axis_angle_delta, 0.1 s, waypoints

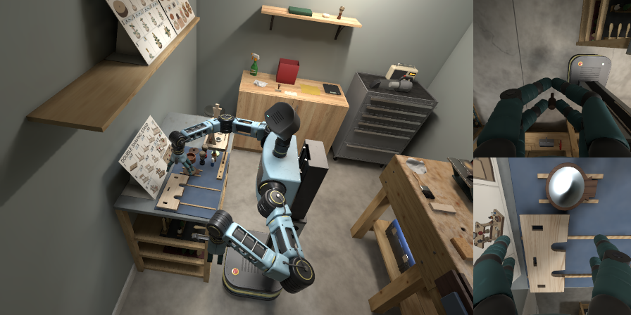R 551 -99 115, -2 0 -100, -100 1 2, 112, tips 19 -66 131, 19 66 131, -19 66 131, -19 -66 131. L 261 418 219, 0 1 -100, 0 -100 -1, 0, tips 19 6 130, 19 -7 130, -19 -13 131, -19 12 131. Base. Camera 229 875 1155, 1 -74 -67, -99 -11 11

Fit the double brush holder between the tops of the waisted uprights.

right position: 1.0 4.0 -1.9; rotation: 0.06 -0.20 0.98 4.4; index: 0.0 0.0 0.0
left position: 0.0 0.0 0.0; rotation: -0.99 0.15 -0.01 0.1; thumb: 0.0 -0.2 -0.1; index: 0.0 0.4 -0.2; middle: 0.0 0.6 -0.2; ring: 0.0 -0.6 -0.1
base: 0.0 0.1 0.0
